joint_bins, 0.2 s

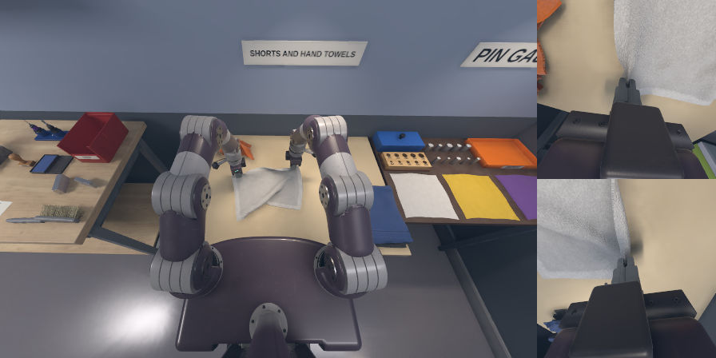R joints -7 60 10 73 -1 34 -82, 560 -128 867, 5 0 -100, 100 0 5, 4. L joints -5 51 22 77 0 28 -72, 518 152 857, 3 0 -100, -98 -22 -3, 4. Torso joints 761. Base. Head 0 58. Camera 14 0 1623, 53 0 -85, 0 -100 0

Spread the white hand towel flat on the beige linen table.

127 104 131 148 128 127 129 0 128 107 128 142 128 132 118 0 128 128 128 128 128 128
